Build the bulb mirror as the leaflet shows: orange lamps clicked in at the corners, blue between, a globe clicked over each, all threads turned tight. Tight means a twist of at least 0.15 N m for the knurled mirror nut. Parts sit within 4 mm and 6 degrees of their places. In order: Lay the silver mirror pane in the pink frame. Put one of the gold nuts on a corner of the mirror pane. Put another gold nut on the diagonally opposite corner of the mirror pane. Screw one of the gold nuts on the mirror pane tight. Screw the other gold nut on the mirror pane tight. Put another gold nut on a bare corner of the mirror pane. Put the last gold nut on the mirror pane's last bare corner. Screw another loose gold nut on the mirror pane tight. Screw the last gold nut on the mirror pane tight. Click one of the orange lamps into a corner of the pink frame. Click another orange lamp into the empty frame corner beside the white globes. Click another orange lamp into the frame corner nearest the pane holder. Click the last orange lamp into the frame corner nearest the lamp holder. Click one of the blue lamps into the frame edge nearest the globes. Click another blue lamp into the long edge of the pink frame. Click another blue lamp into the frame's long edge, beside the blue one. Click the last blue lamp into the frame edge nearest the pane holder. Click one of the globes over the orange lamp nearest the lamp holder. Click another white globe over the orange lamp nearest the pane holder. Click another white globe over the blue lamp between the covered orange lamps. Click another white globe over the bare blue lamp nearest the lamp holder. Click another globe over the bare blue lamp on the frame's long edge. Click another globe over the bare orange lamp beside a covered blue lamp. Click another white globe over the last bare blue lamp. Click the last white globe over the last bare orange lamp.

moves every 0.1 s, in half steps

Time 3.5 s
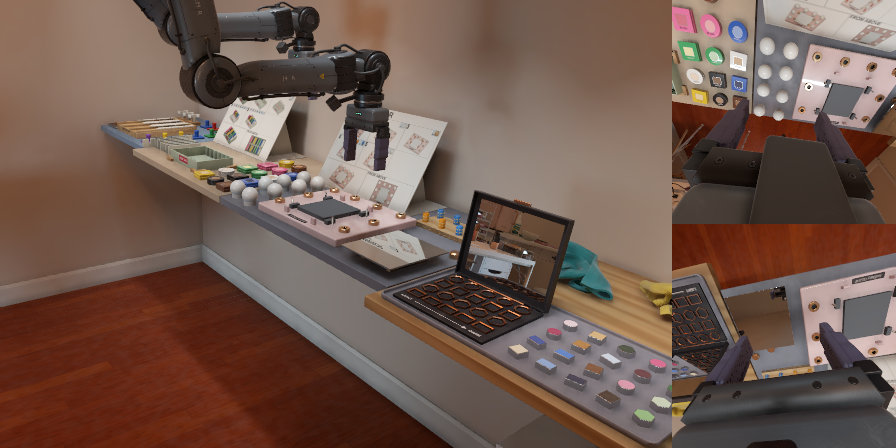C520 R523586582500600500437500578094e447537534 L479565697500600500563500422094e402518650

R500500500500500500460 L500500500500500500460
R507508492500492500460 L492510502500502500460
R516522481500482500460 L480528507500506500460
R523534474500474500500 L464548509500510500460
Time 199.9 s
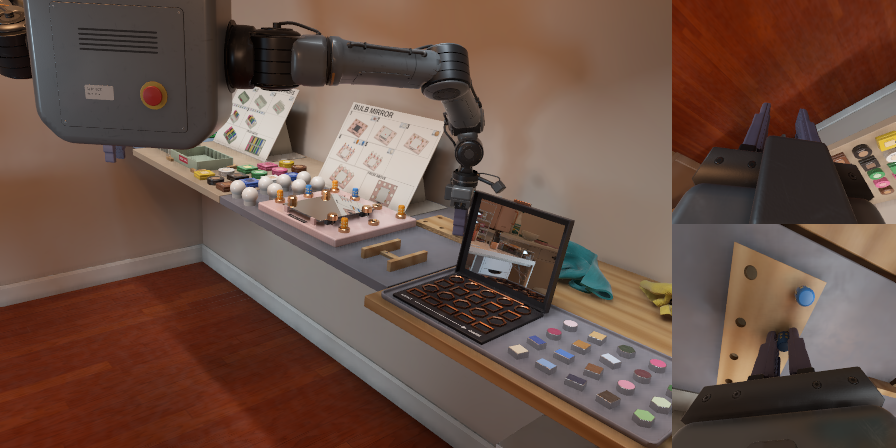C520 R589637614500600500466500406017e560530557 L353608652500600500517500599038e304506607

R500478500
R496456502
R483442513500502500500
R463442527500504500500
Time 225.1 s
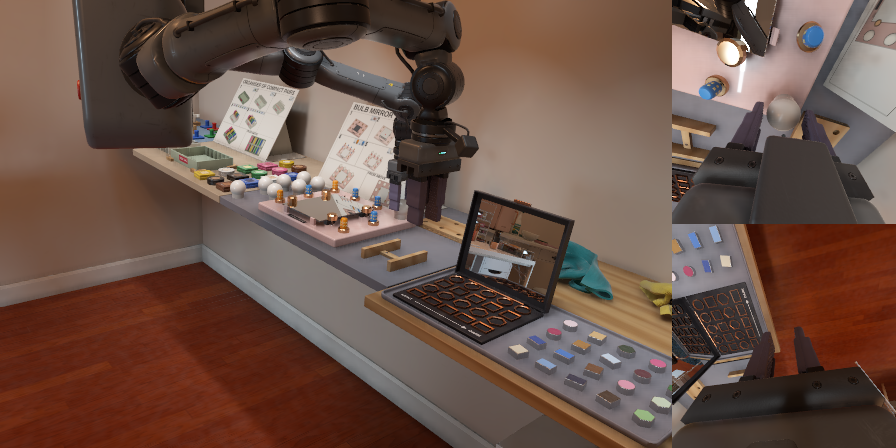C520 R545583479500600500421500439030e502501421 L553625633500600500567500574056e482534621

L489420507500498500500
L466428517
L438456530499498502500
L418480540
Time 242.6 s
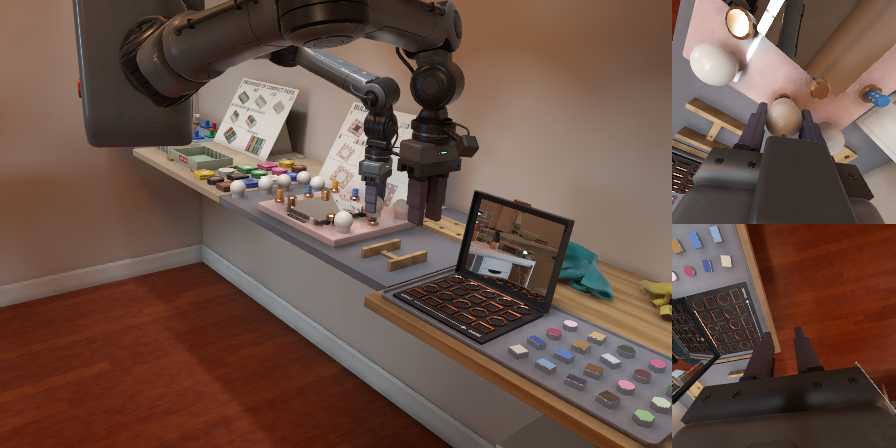C520 R545583479500600500421500439030e502501421 L533625617500600500541500591047e471525643

L498544499
L500538500
L500530500
L499524502
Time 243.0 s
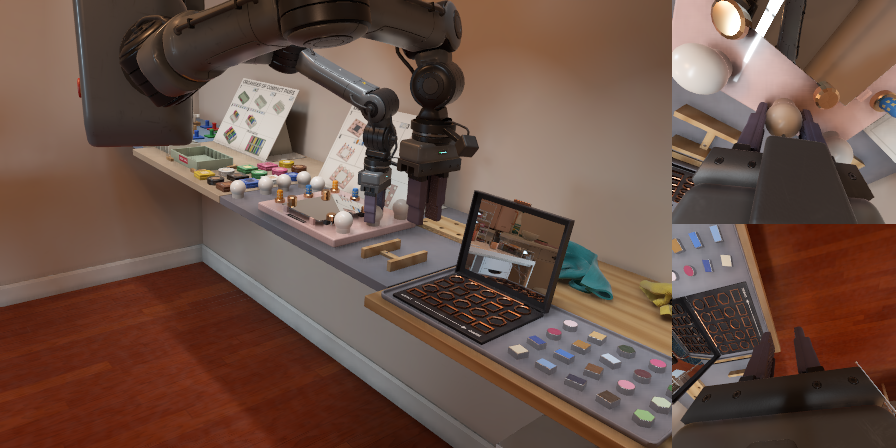C520 R545583479500600500421500439030e502501421 L533631617500600500541500591047e472529641

L499520502
L497506501
L497496501
L497494501
hold
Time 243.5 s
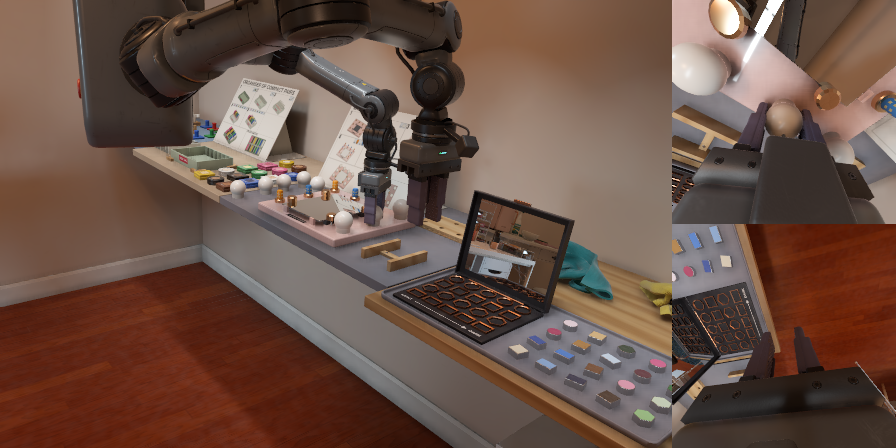C520 R545583479500600500421500439030e502501421 L533631617500600500541500591046e472529642

hold
L499494502500500500510
hold
hold
hold
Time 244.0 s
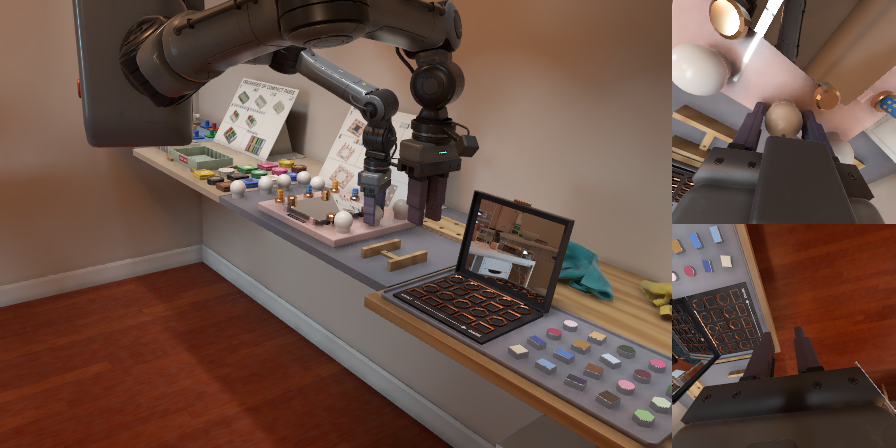C520 R545583479500600500421500439030e502501421 L533631617500600500541500591056e472529642

hold
hold
L498496499
L500474500
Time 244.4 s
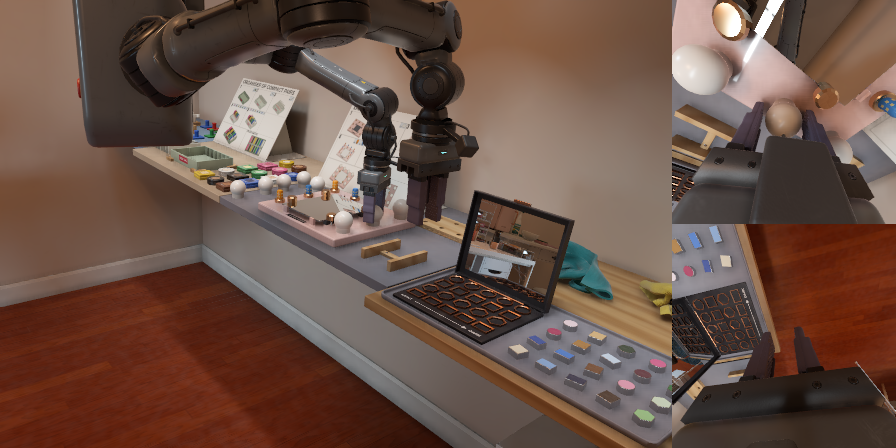C520 R545583479500600500421500439030e502501421 L533630617500600500541500591056e472528642

L499448502
L495428513500498500500
L488422528500494500500
L473446556502492501500
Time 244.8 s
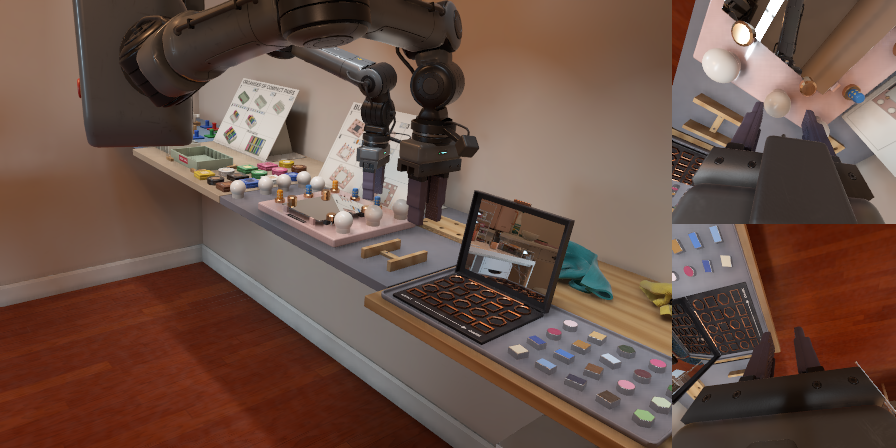C520 R545583479500600500421500439030e502501421 L531614622501600500538500592056e468520647

L461478581501492503500
L456494593499492502500
L455498594500492500500
L454502596500492500500e443492545
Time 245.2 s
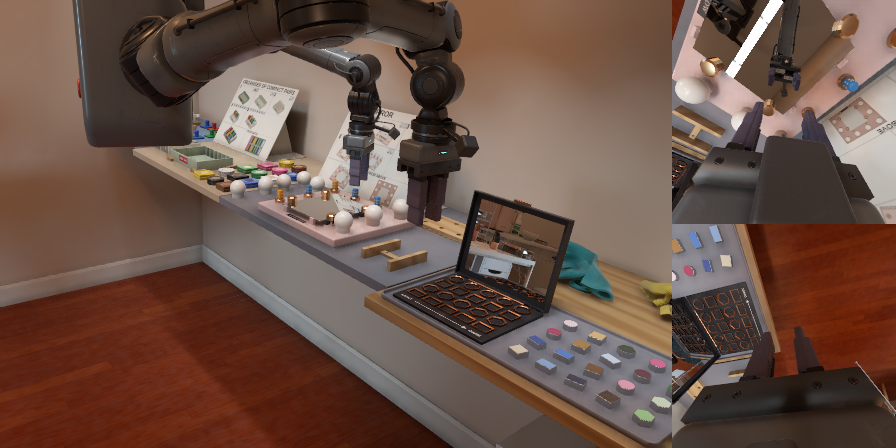C520 R545583479500600500421500439030e502501421 L521613642500600500532500595056e456518658

L454502596500490500500
L455498594500490500500
L455500594500492500500
L456500597500492500500
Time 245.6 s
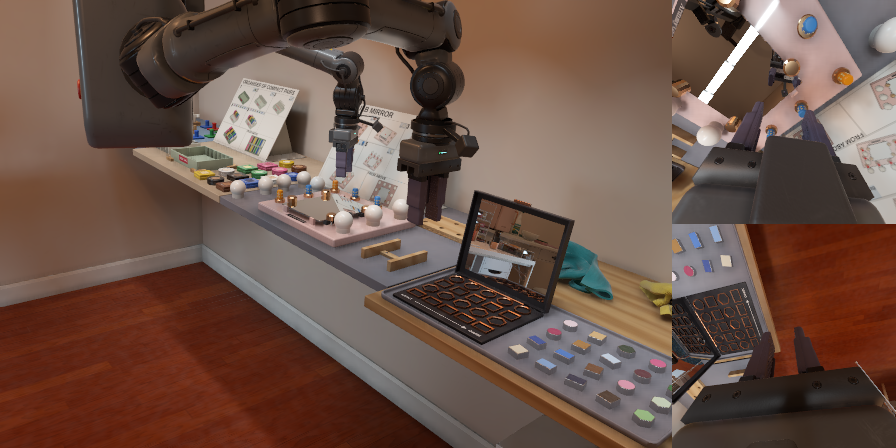C520 R545583479500600500421500439030e502501421 L511613664500600500525500597056e444518667

L454500596500492500500
L455500594500490500500
L455500594502490501500
L455500594502492501500
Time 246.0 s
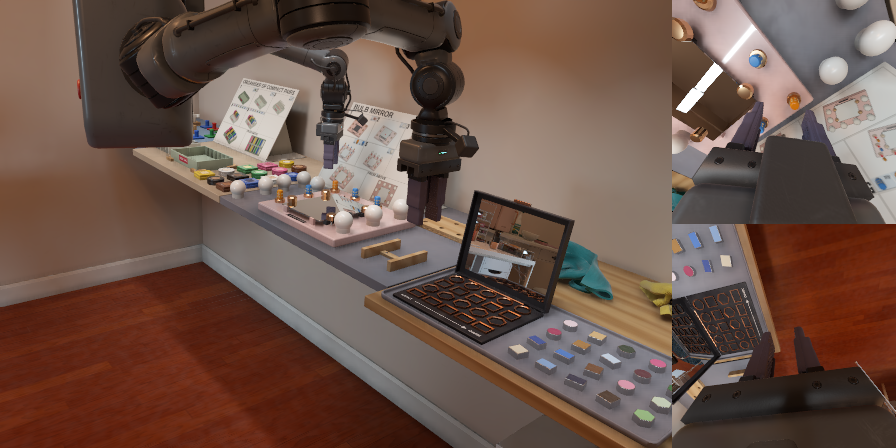C520 R545583479500600500421500439030e502501421 L502613686500600500519500598056e435519671

L455504594500492500500e476500509
L458522589500492500500e491510504
L464538579500492500500e498520503
L477548549500492500500
